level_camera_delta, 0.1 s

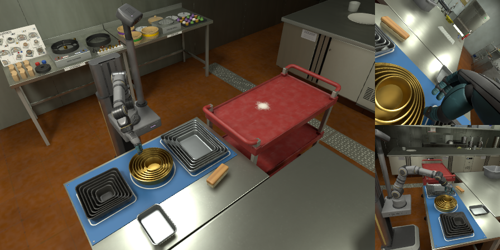R -301 991 951, 0 100 0, 57 0 -82, 25, tips 13 20 105, 18 58 105, 3 58 105. Base. Camera 1990, -3 66 75, 100 5 0

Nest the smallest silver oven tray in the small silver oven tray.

R500500500500500500499t500500500i500499499m500500500 B519453497
